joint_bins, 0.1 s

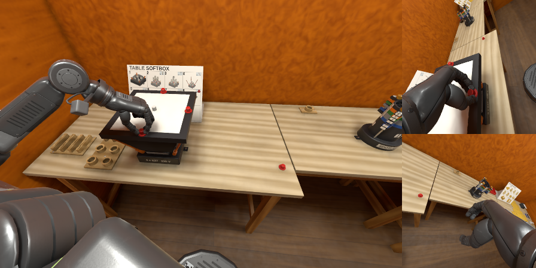R joints 104 74 -71 121 -99 88 -135, 413 -319 1141, 0 0 -100, 100 0 0, 50, tips 15 14 125, 24 79 125, 6 79 125, -10 40 66, -21 39 60. L joints 129 109 -105 125 104 -77 -19, 295 396 1048, 1 0 -100, -79 61 -1, 10, tips 14 -30 124, 23 -54 124, 5 -55 124, -10 -43 56, -22 -42 51. Torso joints 301. Base. Head 30 43. Camera 75 40 1394, 60 37 -71, 51 -86 -2

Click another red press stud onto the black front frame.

128 129 128 128 128 128 128 133 128 128 128 128 128 128 128 128 128 128 128 128 128 128 128 128 127 131 128 130 126 129 0 128 128 128 128 128 128 128 128 128 128 128 128 128 128 128 128 128 128 128 128 128
